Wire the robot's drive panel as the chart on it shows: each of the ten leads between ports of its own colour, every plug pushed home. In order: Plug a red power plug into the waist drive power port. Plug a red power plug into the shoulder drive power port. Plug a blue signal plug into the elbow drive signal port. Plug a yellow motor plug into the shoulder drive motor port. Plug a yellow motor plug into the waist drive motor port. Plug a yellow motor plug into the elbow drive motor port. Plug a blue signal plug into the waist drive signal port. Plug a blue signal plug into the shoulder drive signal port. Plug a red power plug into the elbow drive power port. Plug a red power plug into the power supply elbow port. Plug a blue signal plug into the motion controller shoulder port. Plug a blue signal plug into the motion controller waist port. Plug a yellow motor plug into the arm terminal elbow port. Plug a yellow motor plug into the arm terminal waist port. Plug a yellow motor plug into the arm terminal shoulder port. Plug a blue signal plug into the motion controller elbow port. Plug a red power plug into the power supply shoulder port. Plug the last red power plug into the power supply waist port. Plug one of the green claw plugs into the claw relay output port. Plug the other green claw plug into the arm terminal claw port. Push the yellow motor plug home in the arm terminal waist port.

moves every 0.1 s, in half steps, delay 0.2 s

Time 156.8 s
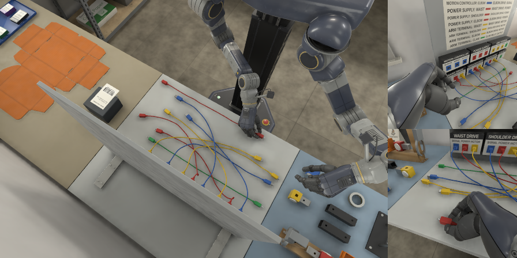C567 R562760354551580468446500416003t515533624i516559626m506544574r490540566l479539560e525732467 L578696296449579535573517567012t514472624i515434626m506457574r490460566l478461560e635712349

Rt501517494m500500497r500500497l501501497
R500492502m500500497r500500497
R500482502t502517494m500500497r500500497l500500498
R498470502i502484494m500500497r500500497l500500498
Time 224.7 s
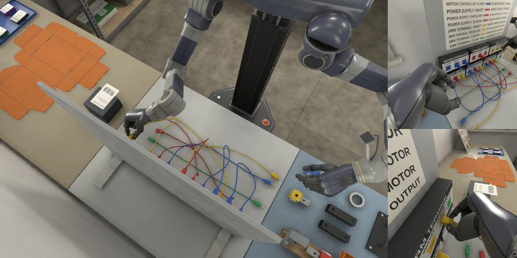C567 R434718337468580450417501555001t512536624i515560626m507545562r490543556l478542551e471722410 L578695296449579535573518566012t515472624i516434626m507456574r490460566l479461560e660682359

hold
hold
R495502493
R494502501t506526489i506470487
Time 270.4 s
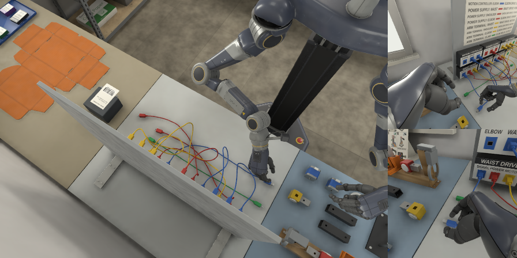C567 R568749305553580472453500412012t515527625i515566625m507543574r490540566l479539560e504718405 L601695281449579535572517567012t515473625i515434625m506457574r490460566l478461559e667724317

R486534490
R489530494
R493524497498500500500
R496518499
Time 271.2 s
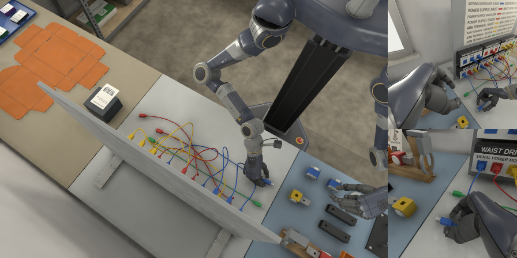C567 R564760303553580471453500412012t515527625i515566625m507543574r490540566l479539560e506720407 L601695281449579535572517567012t515473625i515434625m506457574r490460566l478461559e667724317

Rt500505500i500496500
Ri500495500
Rt500505500i501495500
Rt500505500i501494500
Rt499505500i500495500
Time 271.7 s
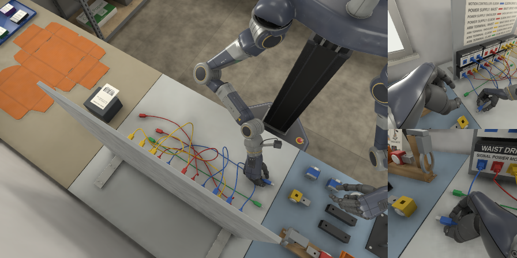C567 R564760303553580471453500412007t516531625i515562626m507543574r490540566l479539560e506720407 L601695281449579535572517567012t515473625i515434625m506457574r490460566l478461559e667724317

Rt499506500
Rt500508498i501492498r500500499l500500499
Rt501515495i503485495m500500497r500500497l500500497
Rt501518493i503481493l501500497
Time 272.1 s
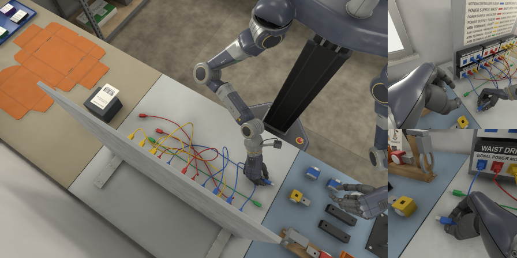C567 R564760303553580471453500412003t515534626i515560626m507543574r490540566l479539560e506720407 L601695281449579535572517567012t515473625i515434625m506457574r490460566l478461559e667724317

R500494502t500513496i502487496m500500497r500500497
R500486502t500510497i501489497m500500497r500500497l501501498e488490492
R500472502i502489497m500500497l500500498e484486489
R500464502m500500497r500500497l500500498e486488490
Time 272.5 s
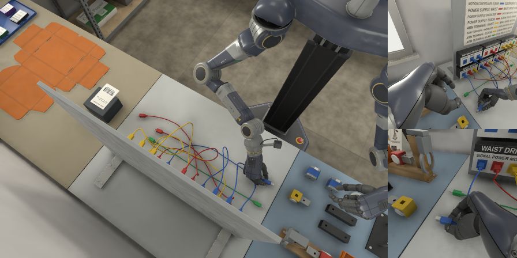C567 R564758303553580471453500412001t515535625i516559626m507544570r490540562l479540556e505720406 L601695281449579535572517567012t515473625i515434625m506457574r490460566l478461559e667724317

R500476502m500500497r500500497l500500498e493492493
Re497496496
R500498502m500500497r500501498l500501498
hold
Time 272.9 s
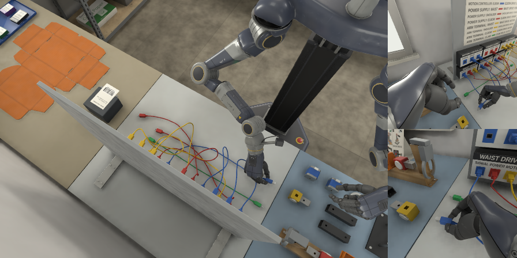C567 R564754303553580471453500412001t515535625i516559627m507544567r491540559l479540554e504718405 L601695281449579535572517567012t515473625i515434625m506457574r490460566l478461559e667724317

hold
R516484530502506489500m500501499r499501499l500501499
R531470557506516479500
R530462562509524472500t501511497i502488496r499501499
R520460551510528466500t501513496i502486495m500500499r500501499
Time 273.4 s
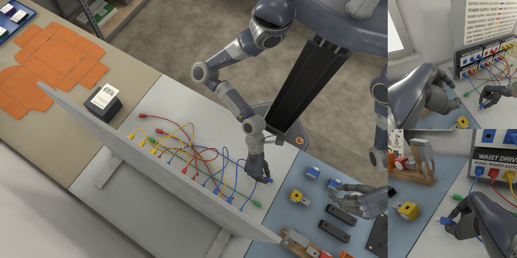C567 R567751307556577471450504414002t515535625i516559627m507544564r490542557l478541552e506721411 L601695281449579535572517567012t515473625i515434625m506457574r490460566l478461559e667724317

R503466526511530461500t501515495i502484494l500500499
R488472502511530461500t501517494i502483494r500501499
R482474491511530461500t502515495i503485495
R480476490511530461500t502511497i502490497e527516503
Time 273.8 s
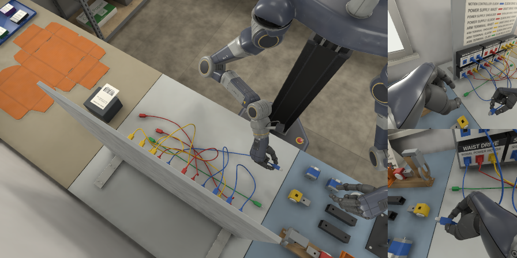C567 R570743315568563462436525428002t515535625i516558626m507545563r490543556l478542551e514726419 L601695281449579535572517567012t515473625i515434625m506457574r490460566l478461559e667724317

R479476488511530461500
R481474487511530461500i501489496
R481474487511530461500
R481474487509530462500
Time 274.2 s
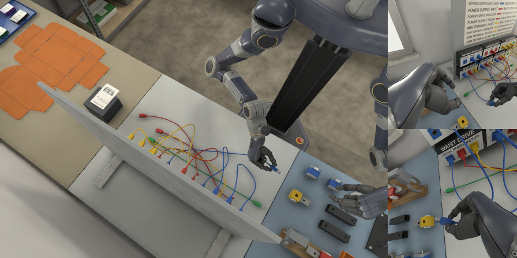C567 R565737311574545450433551447002t515535625i516559626m507545563r490543556l478542551e521730419 L601695281449579535572517567012t515473625i515434625m506457574r490460566l478461559e667724317

R481474487509530462500
R483472487511530461500e529512478
R483472487511532461500e514506475
R481470485511532463500
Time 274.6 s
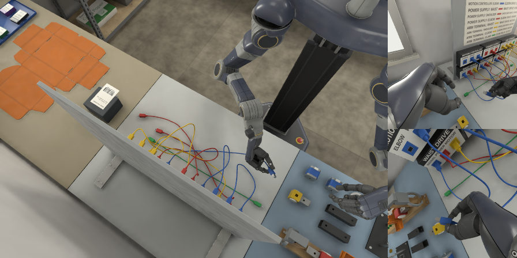C567 R561730307572528436441574467002t515535625i516559626m507545563r490543556l478542551e530734416 L601695281449579535572517567012t515473625i515434625m506457574r490460566l478461559e667724317

R478466482510530464500
R475464476509530462500
R468464467511530461500i501489497
R462464460509530462500l501500501
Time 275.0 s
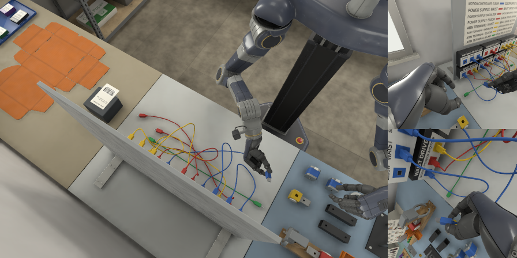C567 R556723302561515422460591486002t515535625i516559626m507545563r490543556l478542551e527733409 L601695281449579535572517567012t515473625i515434625m506457574r490460566l478461559e667724317

R459468453509532462500i502488496e459474453
R456474449509530462500t501510497i502488496
R455492445507524470500t501511497
R457510443504516479500t501513496i502486495
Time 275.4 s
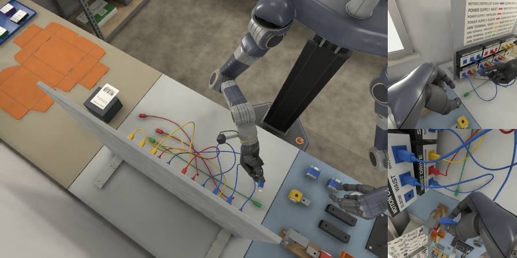C567 R547715292544506410487599501002t515535625i516559626m507545563r490543556l478542551e519728398 L601695281449579535572517567012t515473625i515434625m506457574r490460566l478461559e667724317

R465518454502510489500t502515495i503484494l500500499
R474520468501504496500t502517495i503483494
R482516479t502515495i502485495e490490490
R489510486t502510497i501489497e490492492
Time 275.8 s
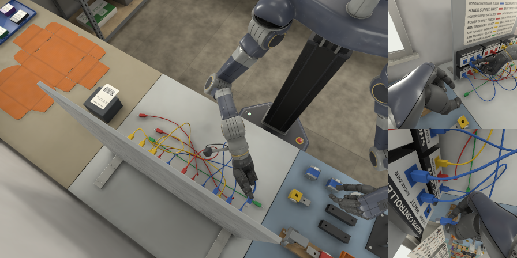C567 R538718280534504406501600505001t514535625i516558626m507545563r490543556l478542551e517725393 L601695281449579535572517567012t515473625i515434625m506457574r490460566l478461559e667724317

R493506493t502510497
Rl500500501
Rt502511497
hold
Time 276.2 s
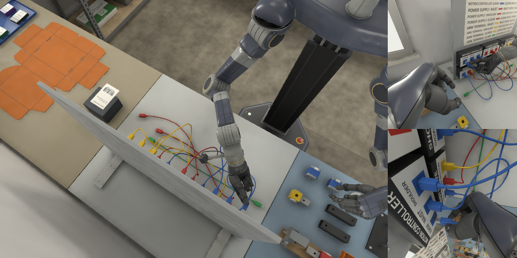C567 R536720277534504406502600505002t514535625i516559627m507545563r490543556l478542551e515725392 L601695281449579535572517567012t515473625i515434625m506457574r490460566l478461559e668724317

hold
hold
R502500502
hold
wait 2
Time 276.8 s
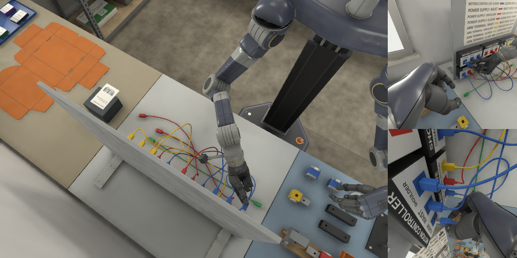C567 R536720277534504406502600505002t514535625i516559627m507545563r490543556l478542551e516725392 L601695281449579535572517567012t515473625i515434625m506457574r490460566l478461559e668724317

R500498502502502498500
R500498500504504497500
R500498500506504497500
R498498500506504497500
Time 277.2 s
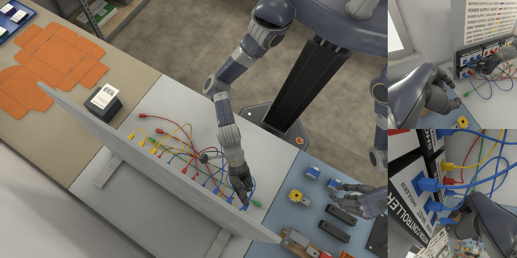C567 R536720277532506406503600507002t514535625i516559627m507545563r490543556l478542551e516724391 L601695281449579535572517567012t515473625i515434625m506457574r490460566l478461559e668724317

R498498500504502497500
R500498500504502497500
R500498502504502497500
R500498502504502497500e507502493
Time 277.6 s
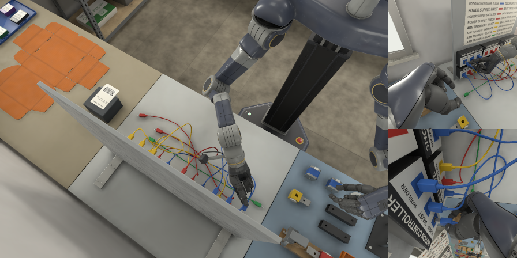C567 R536720276531508405506599510002t514535625i516559627m507545563r490543556l478542551e515723390 L601695281449579535572517567012t515473625i515434625m506457574r490460566l478461559e668724317

Re513504492
R500500500502502500500
R498500498
R497498496500502500500
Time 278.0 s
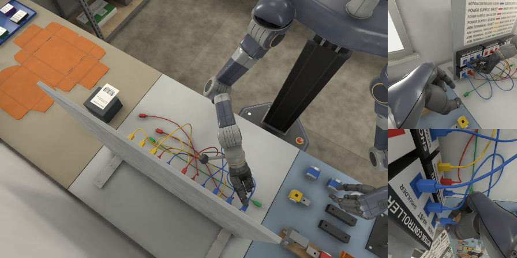C567 R536720276529510405507599512002t514535625i516559627m507545563r490543556l478542551e516724388 L601695281449579535572517567012t515473625i515434625m506457574r490460566l478461559e667724317

R497498496
R498498498
Rt502512497i502487496
Rt502514496i502485495
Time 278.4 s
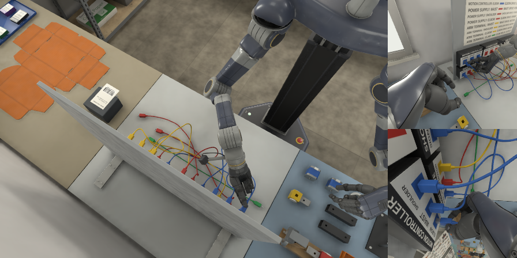C567 R535720275529510405507599512002t514535625i516559627m507545563r490543556l478542551e516723388 L601695281449579535572517567012t515473625i515434625m506457574r490460566l478461559e667724317

Rt502515495i502484494l501500500
Rt503517494i503482493
Rt504522492i504477491
R498496498t505532486i506467484m500500501
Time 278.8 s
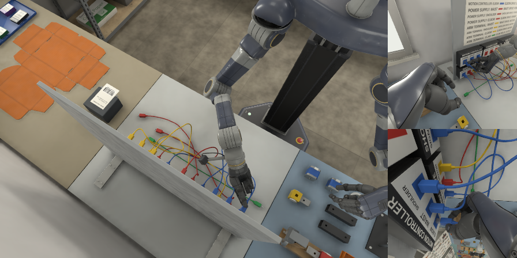C567 R535720275529510405507599512001t513536625i516559626m507545563r490543556l478542551e516723388 L601695281449579535572517567012t515473625i515434625m506457574r490460566l478461559e667724317

R495494495t506536482i507463480
R495496493m500501500
R492496491t507536482
R492494489
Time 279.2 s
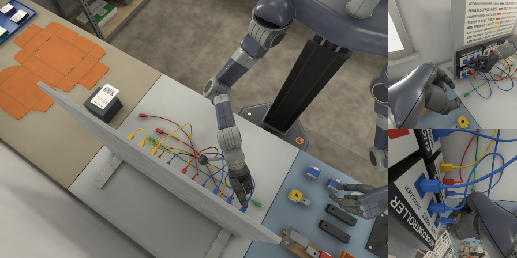C567 R535720275529510405507599513000t512537624i516559626m507545564r490543556l478542551e516723387 L601695281449579535572517567012t515473625i515434625m506457574r490460566l478461559e667724317

R492492491
R493492493
hold
R495494493
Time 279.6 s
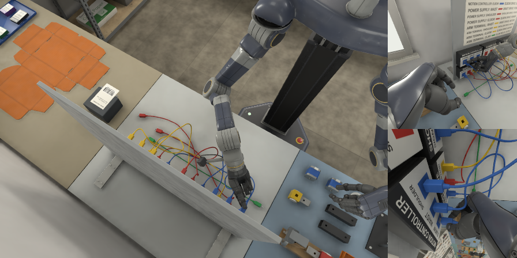C567 R534720274529510405507599513000t512538624i515559627m507545563r490543556l478542551e515722386 L601695281449579535572517567012t515473625i515434625m506457574r490460566l478461559e667724317

hold
hold
R492494489
R490494488
R487492486
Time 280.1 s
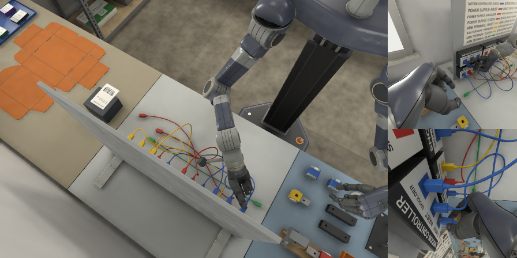C567 R534720274529511405507599513000t512538624i515559627m507545563r490543556l478542551e515722386 L601695281449579535572517567012t515473625i515434625m506457574r490460566l478461559e667724317

R487492484
R485490483
R484490481
hold
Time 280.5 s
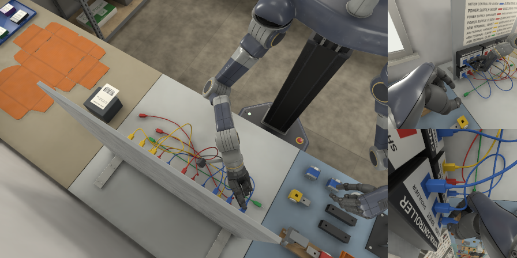C567 R533719273530511405508599514000t510539623i515561627m507545563r490543556l478542551e515721385 L601695281449579535572517567012t515473625i515434625m506457574r490460566l478461559e667724317

hold
R490492488
hold
R492492487
R495496493
